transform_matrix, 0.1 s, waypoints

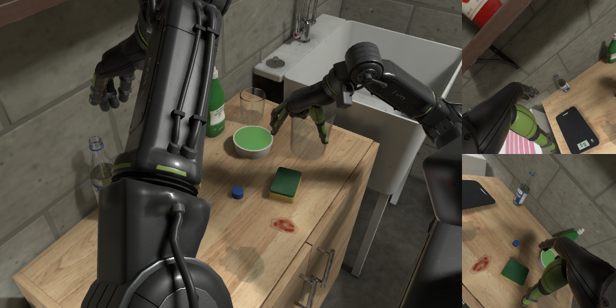R 420 -320 996, 0 0 -100, 97 26 0, 96, tips 15 -12 123, 23 106 124, 6 106 125, -10 40 66, -22 39 60. L 484 62 1263, 0 0 -100, -100 0 0, 96, tips 15 12 123, 21 -106 124, 4 -106 125, -13 -107 122, -28 -104 102. Camera 126 379 1598, 43 -61 -67, -82 -57 0
right matrix: -0.257 0.967 -0.004 0.420 0.967 0.257 -0.003 -0.320 -0.002 -0.005 -1.000 0.996; gripper: 0.096; thumb: 0.015 -0.012 0.123; index: 0.023 0.106 0.124; middle: 0.006 0.106 0.125; ring: -0.010 0.040 0.066; little: -0.022 0.039 0.060
left matrix: -0.001 -1.000 -0.003 0.484 -1.000 0.001 0.002 0.062 -0.002 0.003 -1.000 1.263; gripper: 0.096; thumb: 0.015 0.012 0.123; index: 0.021 -0.106 0.124; middle: 0.004 -0.106 0.125; ring: -0.013 -0.107 0.122; little: -0.028 -0.104 0.102

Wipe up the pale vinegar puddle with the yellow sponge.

right matrix: -0.253 0.967 -0.008 0.420 0.967 0.253 -0.004 -0.320 -0.002 -0.009 -1.000 0.996; ring: -0.010 0.041 0.067; little: -0.021 0.040 0.061
left matrix: -0.001 -1.000 -0.001 0.484 -1.000 0.001 0.001 0.062 -0.001 0.001 -1.000 1.264
